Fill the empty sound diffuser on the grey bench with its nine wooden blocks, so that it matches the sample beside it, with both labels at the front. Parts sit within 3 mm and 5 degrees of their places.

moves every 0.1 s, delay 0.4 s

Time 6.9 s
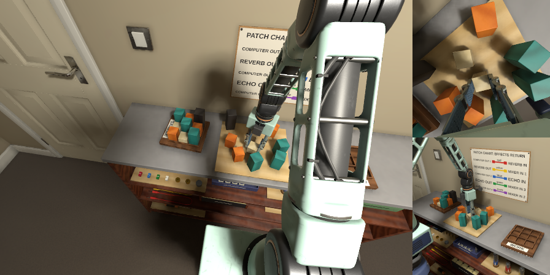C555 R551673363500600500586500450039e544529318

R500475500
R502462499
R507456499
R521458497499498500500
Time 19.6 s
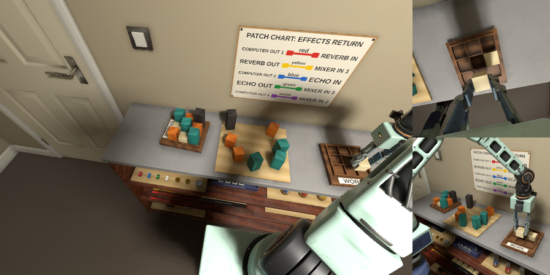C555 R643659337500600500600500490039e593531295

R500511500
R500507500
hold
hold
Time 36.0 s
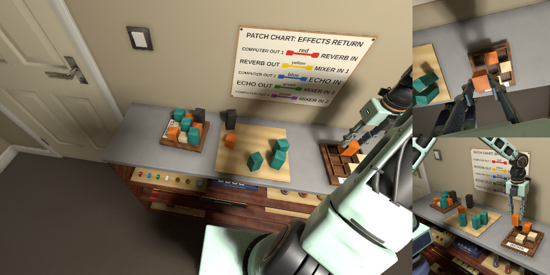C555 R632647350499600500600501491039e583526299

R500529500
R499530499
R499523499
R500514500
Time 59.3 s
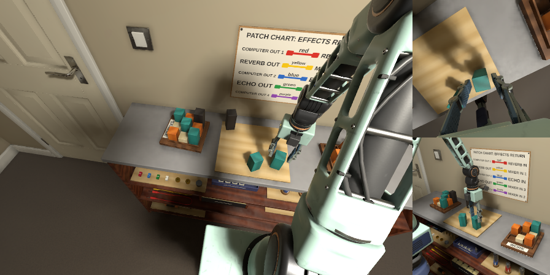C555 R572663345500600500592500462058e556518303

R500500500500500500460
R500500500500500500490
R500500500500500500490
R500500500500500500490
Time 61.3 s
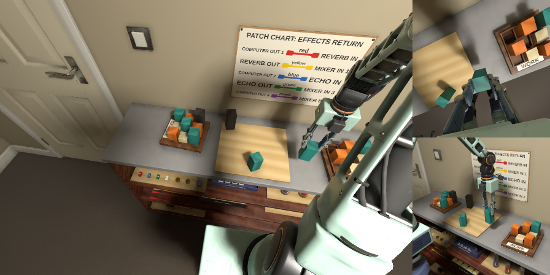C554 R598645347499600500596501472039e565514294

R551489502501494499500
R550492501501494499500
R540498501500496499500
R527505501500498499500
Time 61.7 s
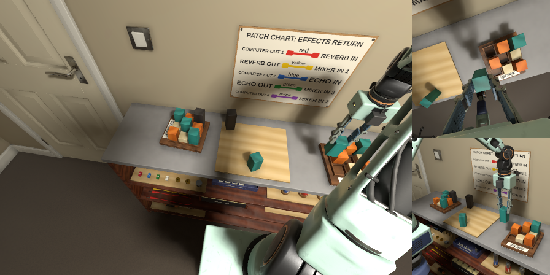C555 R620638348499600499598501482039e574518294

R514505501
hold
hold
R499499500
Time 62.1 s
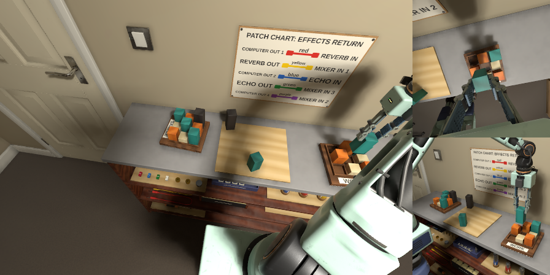C554 R641635349499600500599501490039e584525296

hold
hold
R499513500
R499527501500499500500
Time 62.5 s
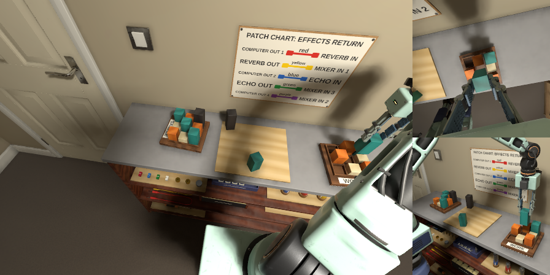C555 R644636349500600500600500490039e587527296

R499539501
R500540500
R500532499
R500519500
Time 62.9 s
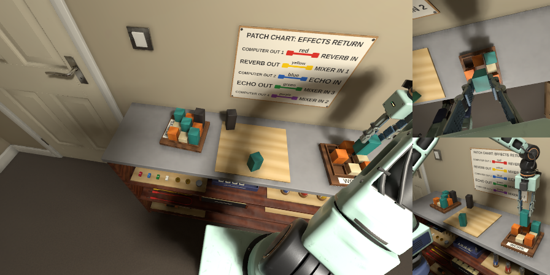C554 R644640349500600500600500491039e587528297

R499513500
R499511500
R500507500
hold
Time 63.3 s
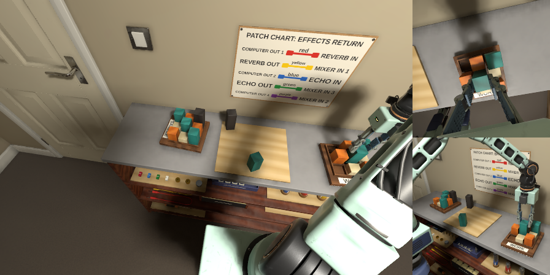C555 R644655349500600500600500491039e591534301

hold
R500501500500500500519
hold
hold
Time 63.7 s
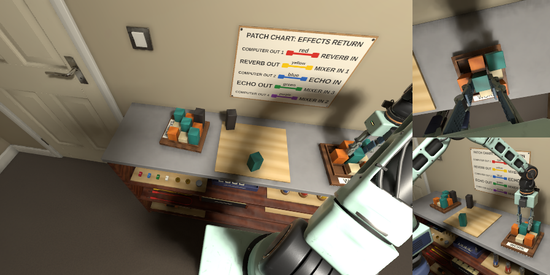C555 R644659349500600500600500491039e592536302

hold
hold
hold
hold
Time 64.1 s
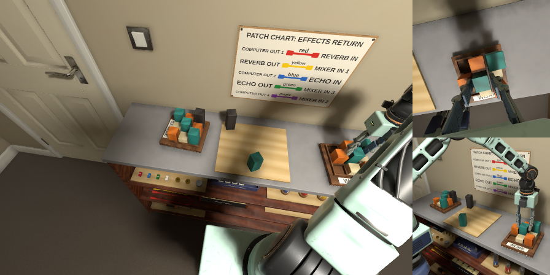C555 R644659349500600500600500491054e592536302

hold
R500486500
R498471500
R491459500
R481456499
R467465499500497500500
R454478498500493500500
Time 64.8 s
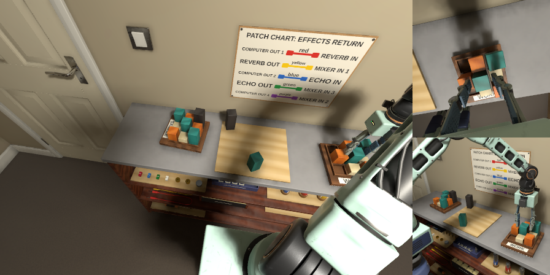C555 R644657349500600500600500491058e592535301

R447491498499492501500
R444499498499492501500
R445504498499492501500
R445506497500493501500
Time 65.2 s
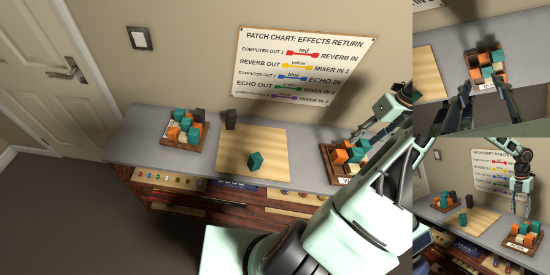C555 R635640348501600501600499493058e582524296

R445507497500493501500
R444507498500492500500
R446507498500492500500
R445508498499492501500
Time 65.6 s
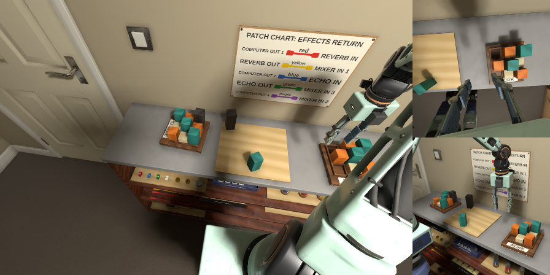C555 R612638347501600500600499506058e570515291

R445508498499493501500
R445508497500493501500
R446509497500492501500
R448510497500493501500
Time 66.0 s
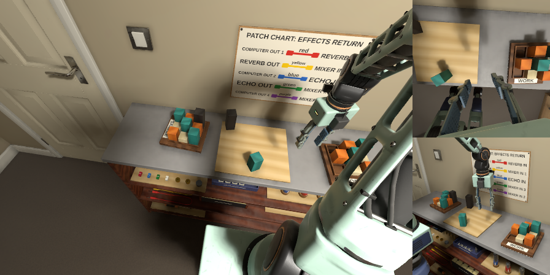C555 R587641345501600501598499517058e560510288

R457512498500495501500
R470511499500496500500
R484507500
hold
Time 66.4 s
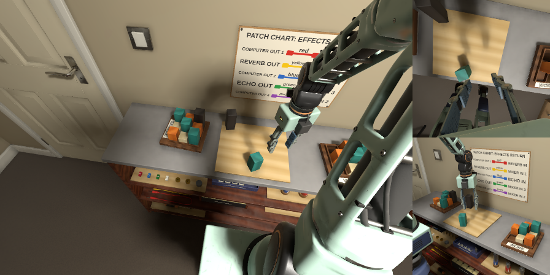C554 R563645344501600500596499529058e552509288

R500501499
hold
R500501500
R500508500500499501500
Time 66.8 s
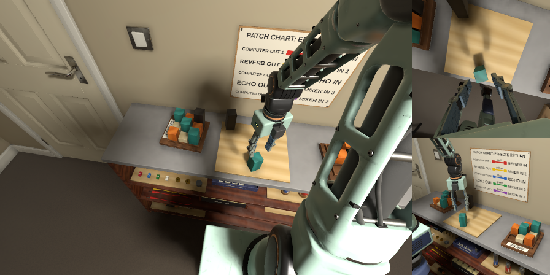C555 R549649343501600500594499534058e548509291

R501517499500498501500
R501525499
R500527500
R500521500
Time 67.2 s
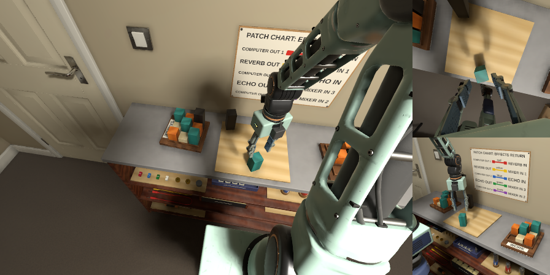C555 R549650343501600500594499534058e548509291

R501512500
R500505500
hold
hold
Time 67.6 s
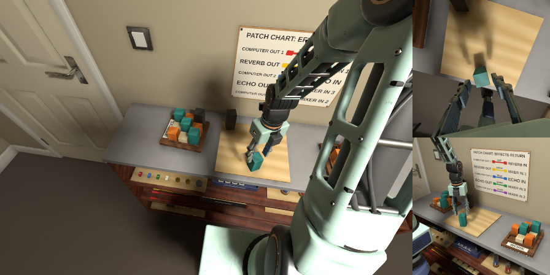C555 R549659343499600500593501536058e550514299

R500499500500500500460
R500499500500500500460
R500500500500500500460
R500500500500500500460
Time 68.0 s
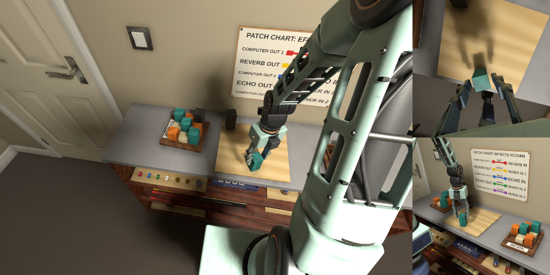C555 R549663343500600500593500536058e550516302

R500500500500500500490
R500500500500500500490
R500500500500500500490
hold
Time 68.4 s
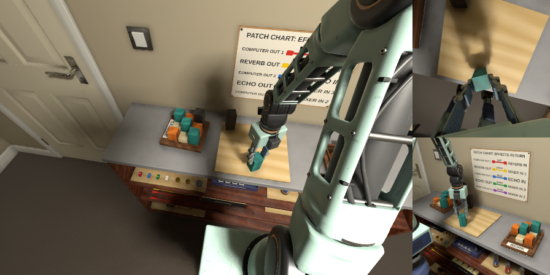C555 R549663343500600500593500536040e550516301

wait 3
R504491500
R510480499
R523474498500503500500
R536473497500506500500
R545475497500507500500
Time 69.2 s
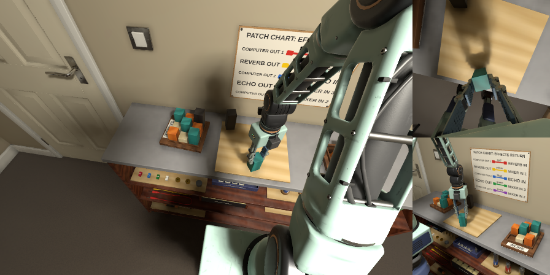C555 R549663343500600500593500536039e550516301

R548480497499508500500
R548484497499509500500
R550486497500509499500
R549487496500508499500
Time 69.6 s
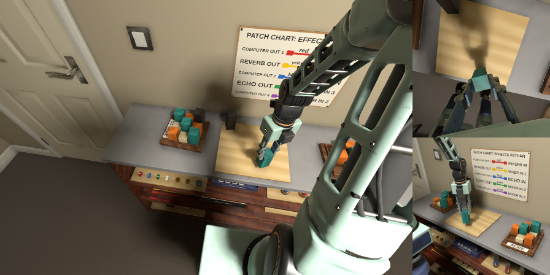C555 R559652342500600500595500532039e553511292

R551487496500508499500
R551487497500509500500
R550487497500509500500e519504497
R550487496500508499500
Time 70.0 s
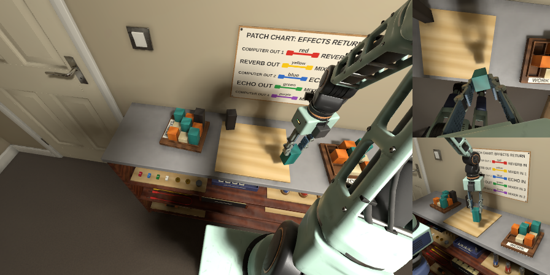C555 R580645341499600500598501519039e559509287

R550489496500508499500
R551491497500509499500
R548494497500508499500
R538500497500505499500
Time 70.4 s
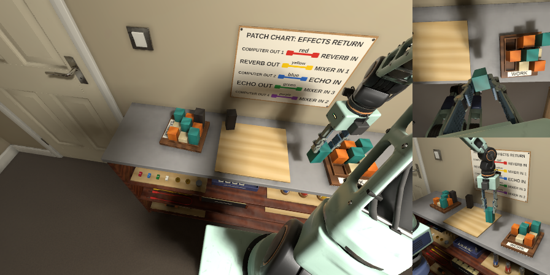C555 R602639340499600500600501506039e567511285

R526505498500503499500
R514505499
hold
hold
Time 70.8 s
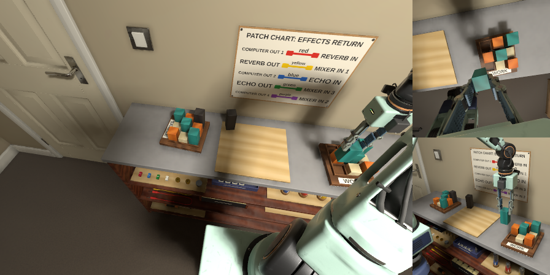C555 R624635338499600500600501493039e575515287

hold
R500513500
R500528500
R499538500
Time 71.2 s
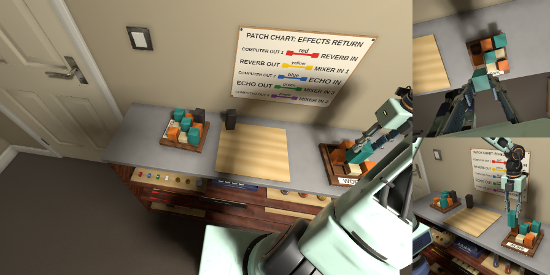C555 R632636338500600500600500491039e579518288

R499541500
R500532500
R500520500
R500513500
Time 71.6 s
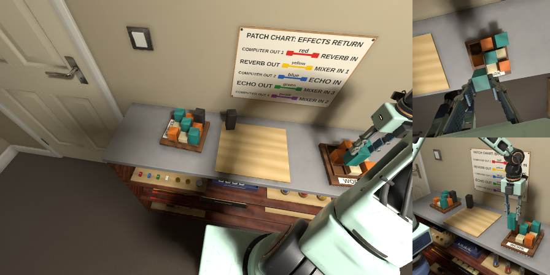C555 R632642338500600500600500491039e581520290

R499510500
R499507500
hold
R500501500
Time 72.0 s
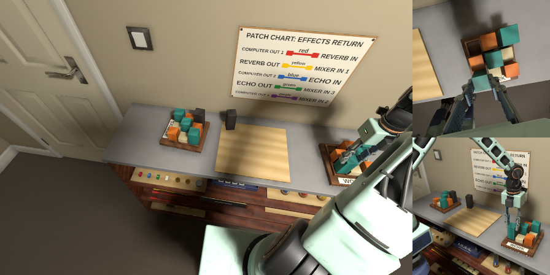C555 R631656338500600500600500491039e586526295

hold
R500501500500499500519
hold
R500501500500500500500
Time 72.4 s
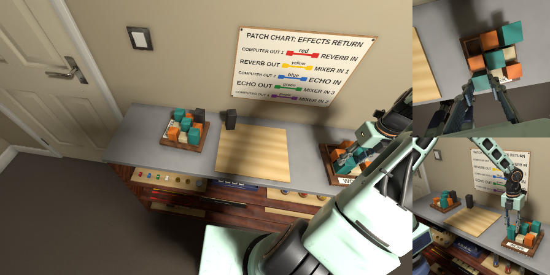C554 R631659338500600500600500491039e587527296

R500500500
hold
hold
hold
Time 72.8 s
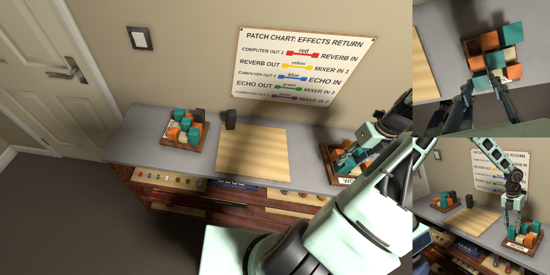C555 R631659338500600500600500492052e587527296

hold
R500487500
R499472501
R492461505
R482458510
R470465518500499501500
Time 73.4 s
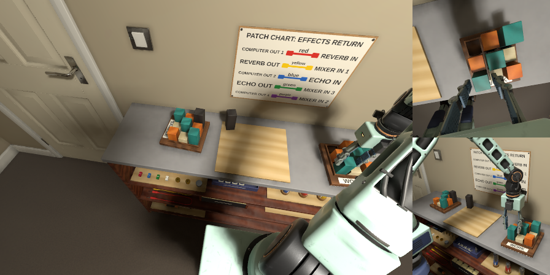C555 R631659338500600500600500491058e587527296

R461477523500498501500
R456488526499498500500
R453495527499498500500
R452500528500497500500
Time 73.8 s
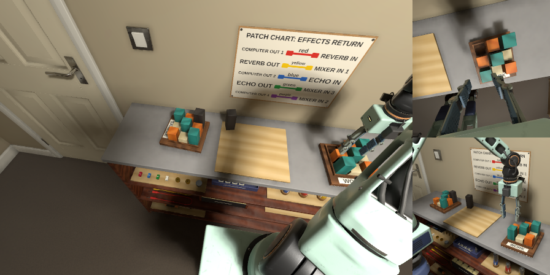C554 R626642341500600501600500492058e579519291

R452502528500497501500
R453503527500498501500
R453503527500498500500
R453503527500497500500
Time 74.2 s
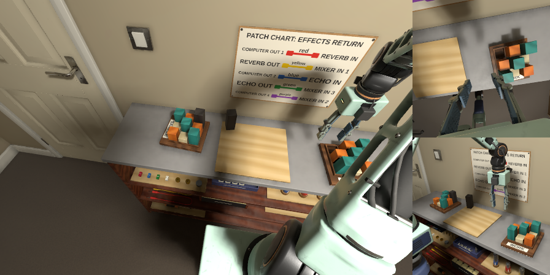C555 R606637352500600500600500495058e570515292

R452503528
R454503527501498501500
R453502527501497501500
R453502527
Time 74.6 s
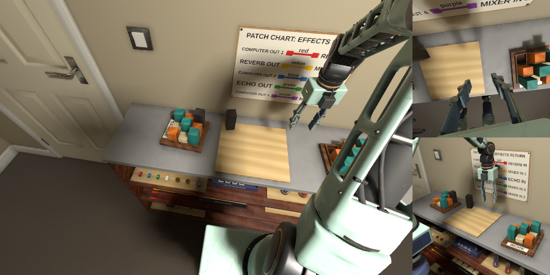C555 R585638364500600499600500499058e562516298

R453503527500498500500
R453504527500497500500
R454504527
R454504526501498500500
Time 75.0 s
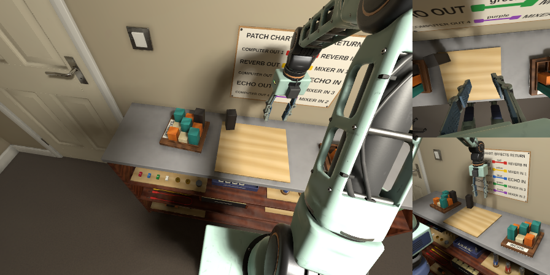C555 R564639376500600500600500502058e555519304

R455506526501497500500
R462508521
R474510515
R487506508
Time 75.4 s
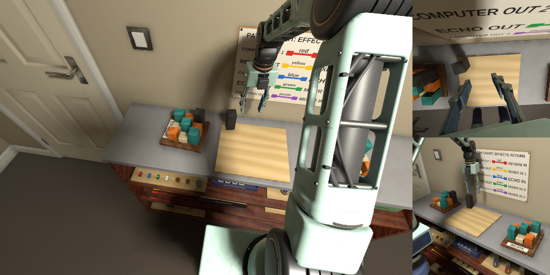C555 R543641388500600499600500505058e546524313

hold
hold
hold
R501509500
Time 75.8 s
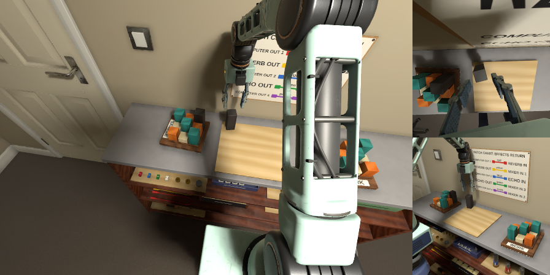C555 R528644395500600499600500508058e539531320

R501518499500501500500
R501526499
R500526500
R500520500
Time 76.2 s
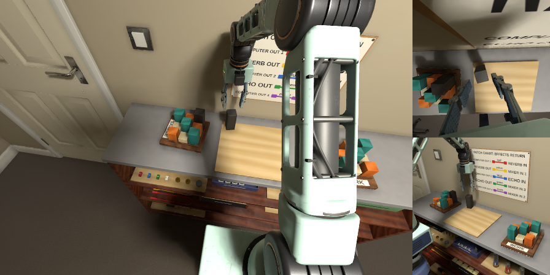C555 R528645396500600500600500508058e539532321

R500511500
R500505500
hold
hold
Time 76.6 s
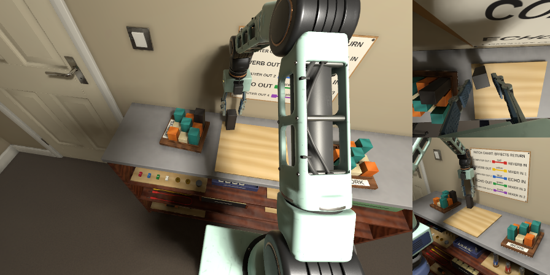C555 R528656395500600500600500507058e538536324

R500499500500500501460
R500499500500500501460
R500500500500500500460
R500500500500500500460
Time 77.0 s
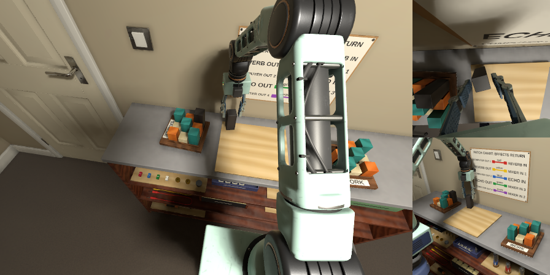C555 R528658396500600500600500507058e538537325

R500500500500500500460
hold
hold
hold
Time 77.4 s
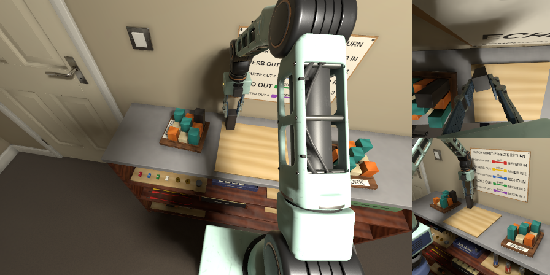C555 R528657396499600500600501507040e539537325

R504490498
R511480496
R524474492500501500500
R538473488500502500500
R545478485500502500500
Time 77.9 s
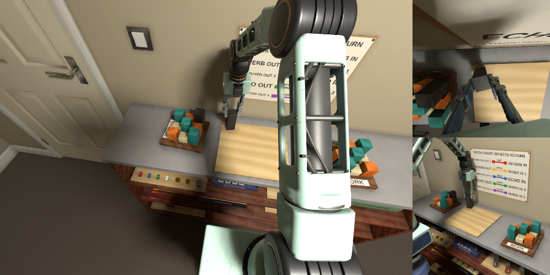C555 R528657396499600500600501507039e539537325

R548483483499502500500
R548487483499502500500
R550488483500503500500
R550489483
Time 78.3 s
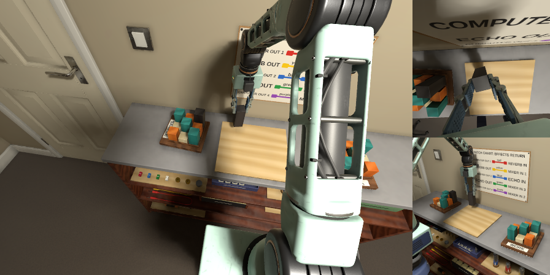C555 R536649393500600501600500506039e544530319

R549490483499502500500
R550490483499503499500
R549490483
R550489482500502500500
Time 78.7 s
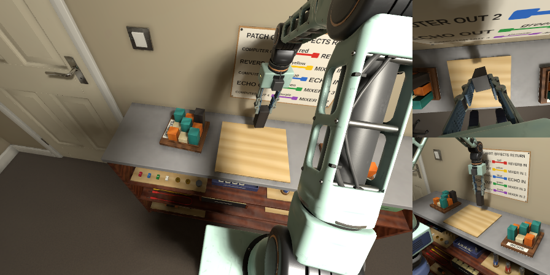C555 R560641385499600501600501502039e553524311

R549489483500503500500
R550490483
R550490483500502499500
R550490483500503500500
